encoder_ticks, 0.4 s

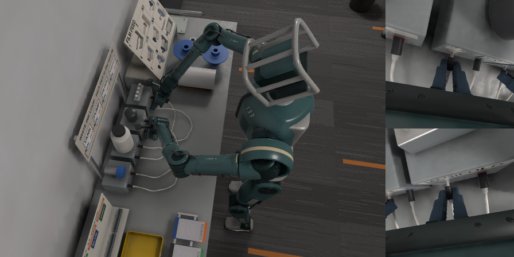R joints 77 36 -116 79 61 -32 -113, 574 -194 53, 44 17 -88, 1 -98 -18, 12. L joints 71 4 -110 62 56 -41 -95, 573 -46 53, 45 -23 -86, 2 -96 27, 12. Torso joints 501. Base. Camera 213 713 1532, 8 -48 -87, -99 -16 0
2924,2458,728,2951,2740,1685,761,12,2859,2093,799,2752,2681,1583,962,12,501,0,0,2048

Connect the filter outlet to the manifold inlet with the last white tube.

2921,2435,731,2904,2768,1694,734,0,2852,2072,807,2689,2721,1603,903,0,501,0,0,2048
